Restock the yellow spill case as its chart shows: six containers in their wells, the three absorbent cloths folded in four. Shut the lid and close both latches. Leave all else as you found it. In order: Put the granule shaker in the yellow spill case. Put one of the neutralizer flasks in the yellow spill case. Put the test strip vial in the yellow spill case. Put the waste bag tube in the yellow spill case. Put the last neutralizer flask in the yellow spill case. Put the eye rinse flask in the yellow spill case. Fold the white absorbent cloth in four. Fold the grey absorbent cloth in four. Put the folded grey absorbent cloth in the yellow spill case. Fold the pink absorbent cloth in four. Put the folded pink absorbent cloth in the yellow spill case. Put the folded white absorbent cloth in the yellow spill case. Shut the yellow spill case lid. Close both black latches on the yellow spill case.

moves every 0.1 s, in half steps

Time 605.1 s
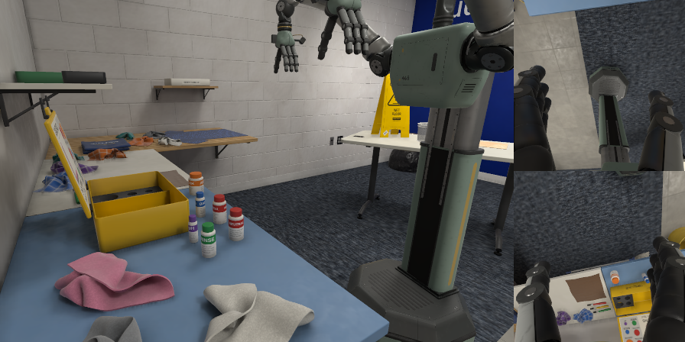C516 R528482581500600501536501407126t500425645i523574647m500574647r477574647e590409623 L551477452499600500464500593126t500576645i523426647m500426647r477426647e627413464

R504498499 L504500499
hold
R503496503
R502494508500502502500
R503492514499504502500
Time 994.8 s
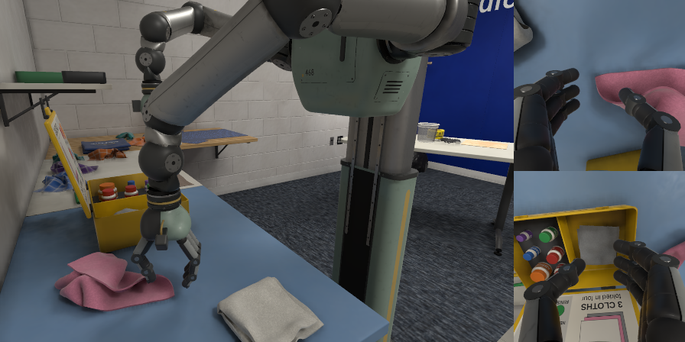C516 R428543458500600500551499414036t500472645i523526647m500526647r477526647e447444525 L455590375497600500401497486051t500535645i523466647m500467647r477466647e513473353

L497532503
L496530501
L498526500
L500518502
L502508501
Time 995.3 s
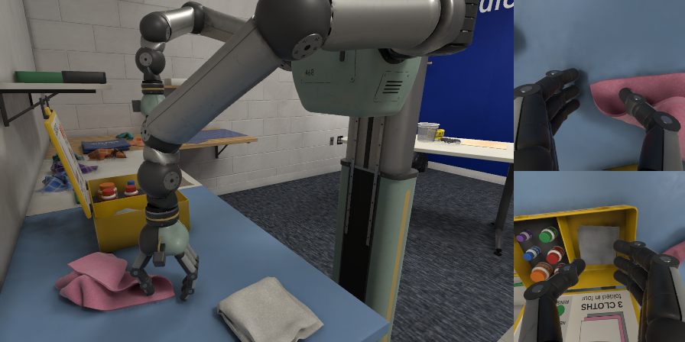C516 R428543458500600499551499414036t500472645i523526647m500526647r477526647e447444525 L454598376498600500401498487051t500535645i523466647m500467647r477466647e512479356

hold
hold
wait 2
L502500500
L502502500
L504504499
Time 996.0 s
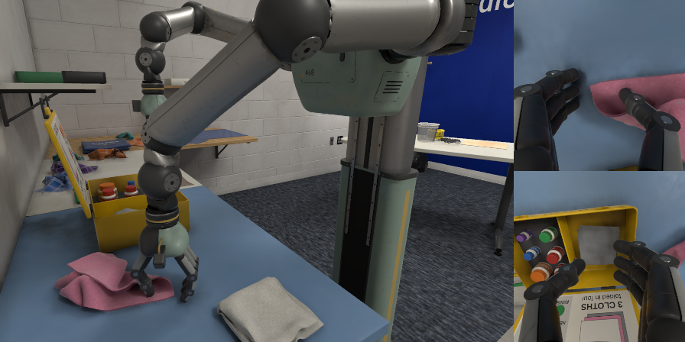C516 R428543458500600499551499414036t500472645i523526647m500526647r477526647e447444525 L453599376497600500401497487051t500535645i523466647m500467647r477466647e512480357

L504504499t500501500
hold
Lm500499500
hold
Lr500499500
L504504499
hold
Lt500502500
Lt500497500i500503500m500503500r500503500
Lt500495500i500505500m500505500r500505500
hold
Lt500495500i500505500m500505500r500505500
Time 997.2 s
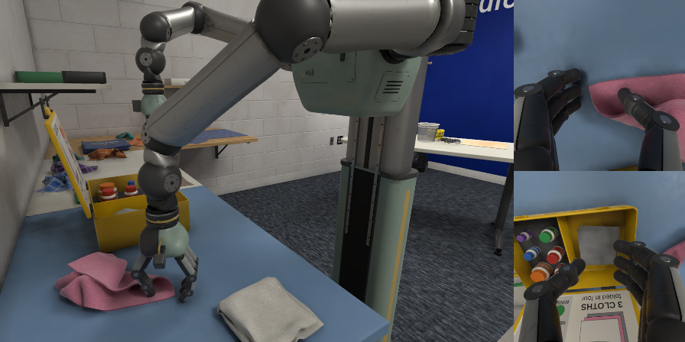C516 R428543458500600499551499414036t500472645i523526647m500526647r477526647e447444525 L453599376497600500401497487046t500533645i523469646m500469646r477469646e511480357

Lt500495500i500505500m500505500r500505500
Lt500495500i500505500m500505500r500505500
Lt500495500i500505500m500505500r500505500
Lt500495500i500505500m500505500r500504500
Lt500495500i500505500m500504500r500504500
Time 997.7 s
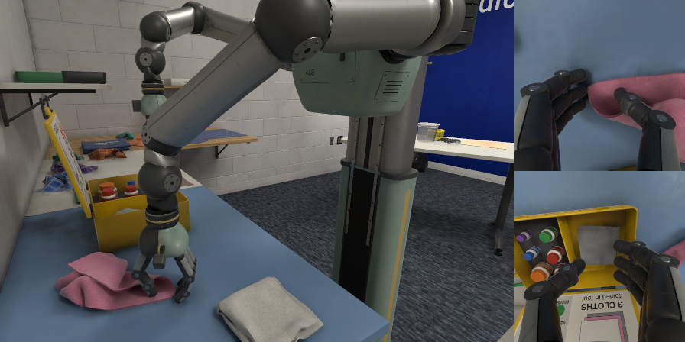C516 R428543458500600499551499414036t500472645i523526647m500526647r477526647e447444525 L453599375497600500401497487034t500528645i523476646m500476646r477476646e512480357

L506506501t500495500i500505500m500505500r500504500
Lt500495500i500505500m500504500r500504500
Lt500495500i500505500m500504500r500504500
Lt500495500i500505500m500504500r500504500
Lt500495500i500505500m500504500r500504500
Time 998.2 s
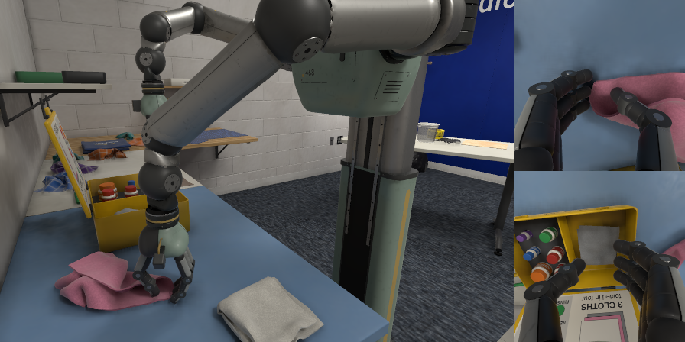C516 R428543458500600499551499414036t500472645i523526647m500526647r477526647e447444525 L453599375496600499401496487023t500523645i523483646m500482646r477481646e512480357

Lt500495500i500505500m500505500r500504500
Lt500495500i500505500m500505500r500504500
Lt500495500i500505500m500505500r500504500
Lt500495500i500505500m500505500r500504500
Lt500495500i500505500m500505500r500504500
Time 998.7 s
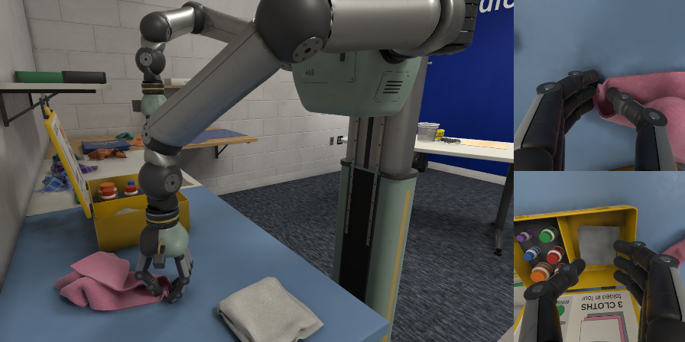C516 R428543458500600499551499414036t500472645i523526647m500526647r477526647e447444525 L453599376496600499401496487011t500518645i523491647m500489647r477487646e512480357

Li500505500m500505500r500504500
Lt500496500i500505500m500505500r500504500
Lt500501500i500505500m500505500r500505500
Li500505500m500506500r500505500
Lm500506499r500505500
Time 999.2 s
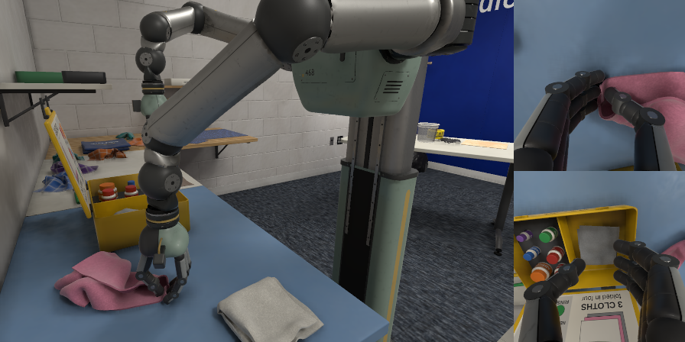C516 R428543458500600499551499414036t500472645i523526647m500526647r477526647e447444525 L453599376497600499401496487004t500516645i523498647m500495647r477493647e512480357

Lr500505500
L504504499m500504499r500505500
Lt500497499i500502499m500503499r500501499
L504506499t500491497i500505497m500506497r500504497
Lt500485494i500508496m500509495r500506496
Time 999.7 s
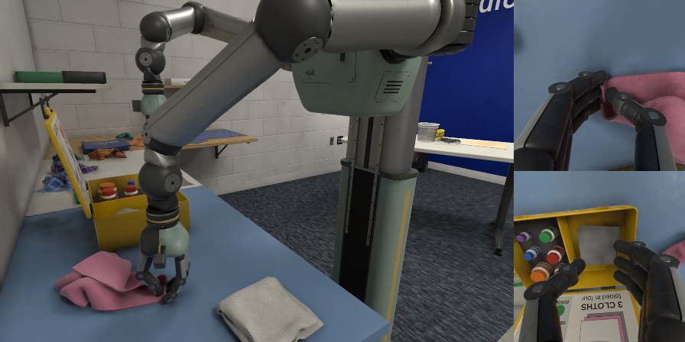C516 R428543458500600499551499414036t500472645i523526647m500526647r477526647e447444525 L453599376497600500401497487003t500516644i523501646m500496647r477497646e512480357

Lt500484494m500510496r500507497
Lt500485494
Lm500511496
Lr500504498
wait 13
R506498499499496502500t500498500i500502500m500502500r500502500 L504496501
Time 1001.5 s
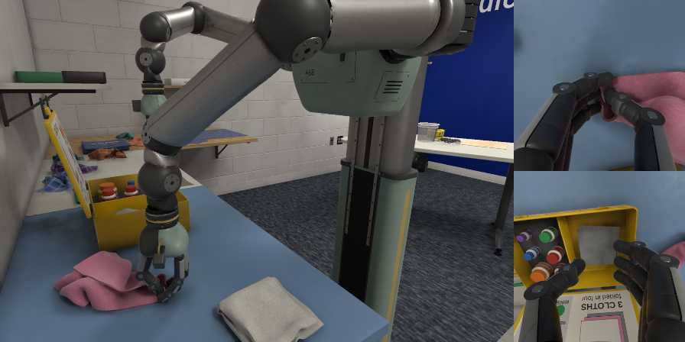C516 R428543458500600499551499414036t500472645i523526647m500526647r477526647e447444525 L453599375497600500401497487002t500515644i523508643m500495647r477500645e512480357

R509498496495490505500 L501486504501498498500
R514498497492486508500 L497470505501496498500
R518500498488482509500 L493456506500496498500m500512495
R521500495486476509500 L492444508500496498500
R523500495484474512500 L492438510501496496500
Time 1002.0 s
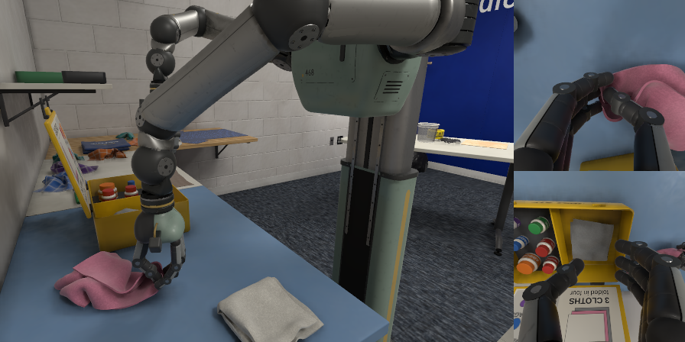C516 R431543457495599490563496423040t500471645i523528647m500528647r477528647e448446532 L451590377499600500401499484002t500514644i523508643m500494648r477500644e511475357

R525502494482474512500 L496436509501494496500
R525502494484474512500e509536547 L498436509500492498500
R523502495484472512500e512534542 L500436510500492500500
R523502495484472512500e515530546 L502436510500492500500
R523500495482474512500e519528545 L504438509500490500500
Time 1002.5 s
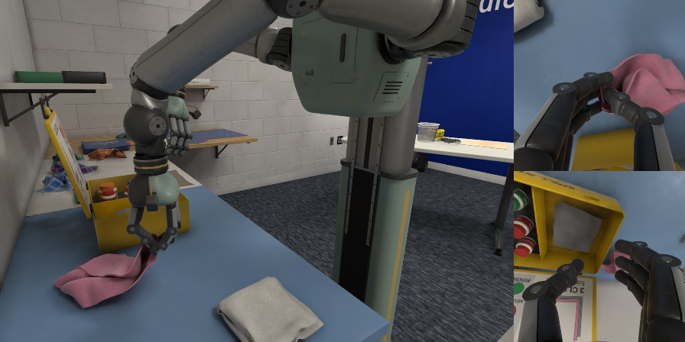C516 R437544455488596473581494442040t500471645i523528647m500528647r477528647e452453545 L450573380500600500403500477002t500514644i523508643m500494648r477501644e512465356

R523502495482472510500 L505436511500490500500
R521502495484472510500 L507436511500492500500
R519502495484474512500 L506436509500492500500
R521504493482474512500 L509438510500492500500
R519504493482474512500 L511440512500492498500
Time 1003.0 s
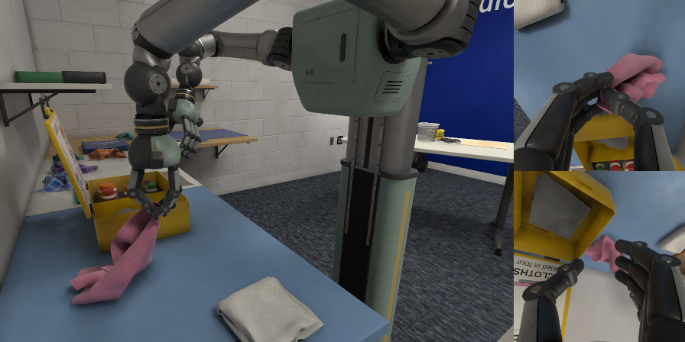C516 R442545453487589455594496466040t500471645i523528647m500528647r477528647e459461557 L451556383500600500405500469001t500513644i523508643m500494648r477503644e514455355

R519502495482472512500 L513438513500492500500
R519502495482472510500 L518436514500492500500
R521504493481472507500 L524440513500492500500e512462499
R521506491480474501500 L524442515500492500500e514452505
R519506492481474498500 L526444516502492500500e516450507
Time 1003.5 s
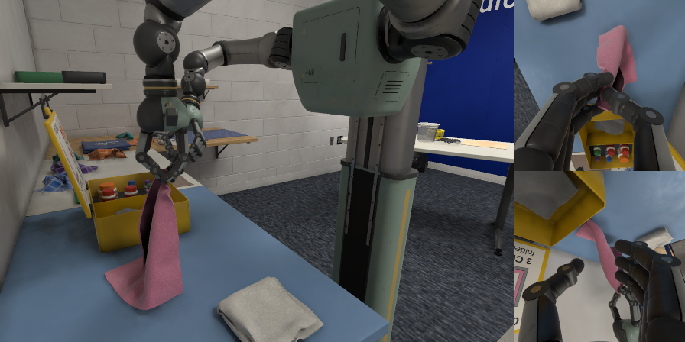C516 R447546451495579438600499491040t500471645i523528647m500528647r477528647e466468566 L456539387500600500408500462001t500513644i523508643m500494648r477503643e518444354

R517506494479474499500 L528446516502492500500t500487494e517456504
R517506492479472497500 L532444515500494500500m500513494e520450508
R517506492479472497500 L535444517500494500500e522450507
R517508492479474497500e497516497 L533446517500492500500e521460503
R515508492479474497500 L533446517500492500500e519468504
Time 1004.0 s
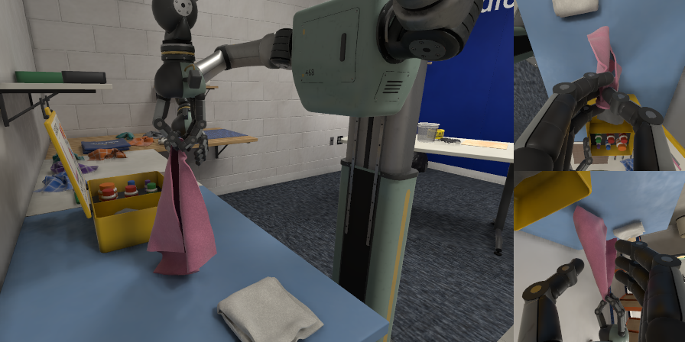C516 R451548449514565426599497517040t500471645i523528647m500528647r477528647e468472568 L464525392500600500410500456001t500513644i523508643m500494648r477503643e525431354

R515508492479474497500 L533446517500492498500e525458509
R514506491479474497500 L530446515501494498500e526454513
R514508491481476498500 L528452514502494500500
R512506491483480498500 L527458512500494500500
R509504494489484498500 L523468509e514480507
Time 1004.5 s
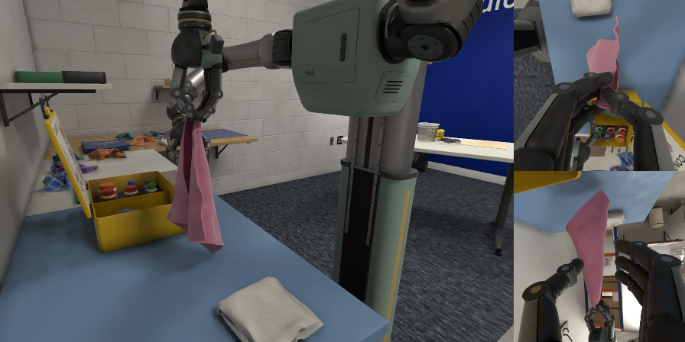C516 R455551447534550420592500539040t500471645i523528647m500528647r477528647e464474563 L471512396500600500413500450001t500512644i523508643m500494648r477503643e532421355

R507502496494490499500 L514478507500498500500e511480512
R506500499496494499500 L509488504
hold
hold
hold
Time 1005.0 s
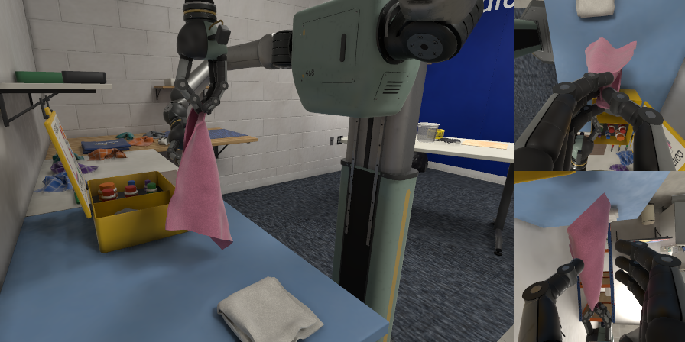C516 R456551446539547421590500544040t500471645i523528647m500528647r477528647e462474562 L473509397500600500414500449001t500512644i523508643m500493648r477503643e534418356

hold
hold
hold
hold
hold
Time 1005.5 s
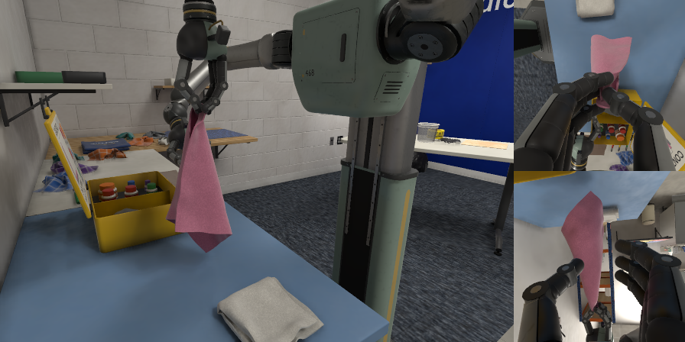C516 R456551446539547421590500544040t500471645i523528647m500528647r477528647e462474562 L473509397500600500414500449001t500512644i523508643m500493648r477503643e534418356

hold
hold
hold
hold
hold
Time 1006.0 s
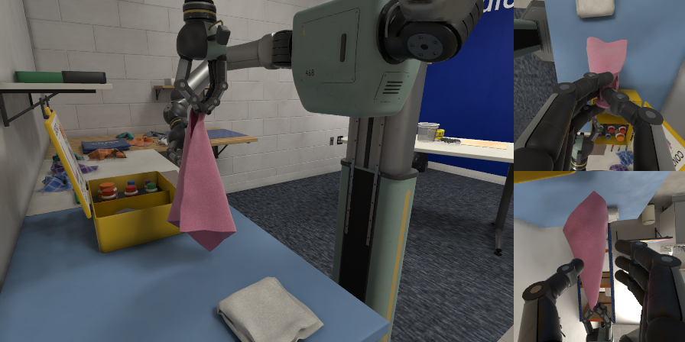C516 R456551446539547421590500544040t500471645i523528647m500528647r477528647e462474562 L473509397500600500414500449001t500512644i523508643m500493648r477503643e534418356

hold
hold
hold
hold
hold
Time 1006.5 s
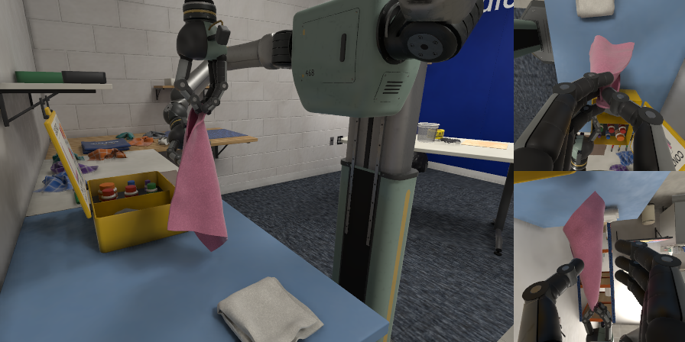C516 R456551446539547421590500544040t500471645i523528647m500528647r477528647e462474562 L473509397500600500414500449001t500512644i523508643m500493648r477503643e534418356

hold
hold
hold
hold
hold
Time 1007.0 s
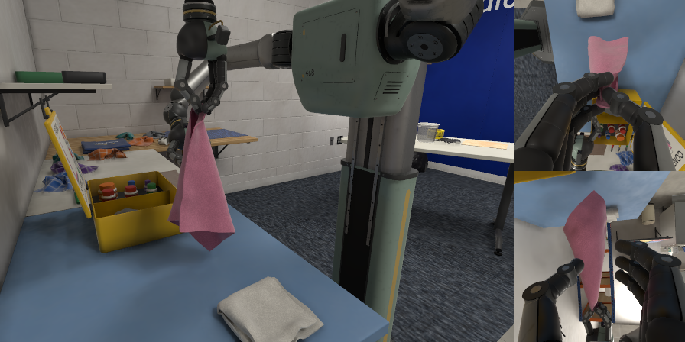C516 R456551446539547421590500544040t500471645i523528647m500528647r477528647e462474562 L473509397500600500414500449001t500512644i523508643m500493648r477503643e534418356

hold
hold
hold
hold
hold
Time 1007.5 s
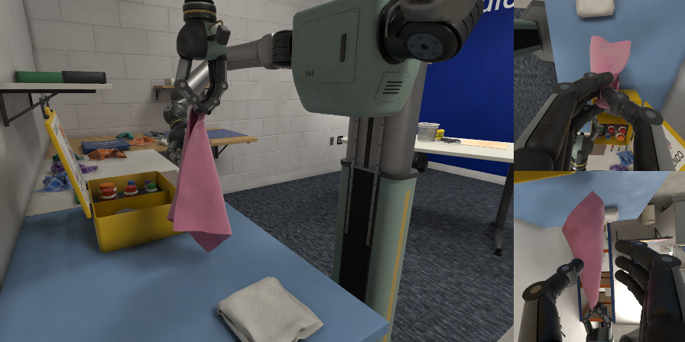C516 R456551446539547421590500544040t500471645i523528647m500528647r477528647e462474562 L473509397500600500414500449001t500512644i523508643m500493648r477503643e534418356

hold
hold
hold
hold
hold
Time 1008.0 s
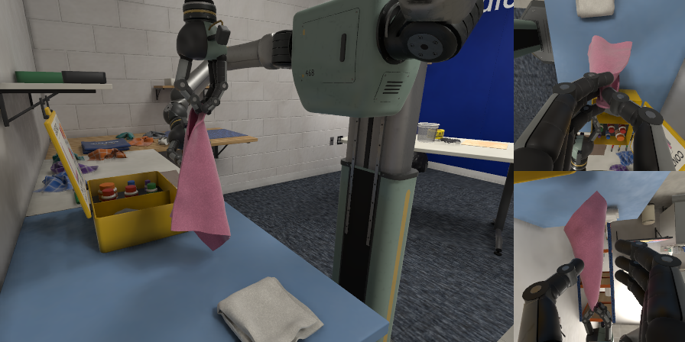C516 R456551446539547421590500544040t500471645i523528647m500528647r477528647e462474562 L473509397500600500414500449001t500512644i523508643m500493648r477503643e534418356

hold
hold
hold
hold
hold
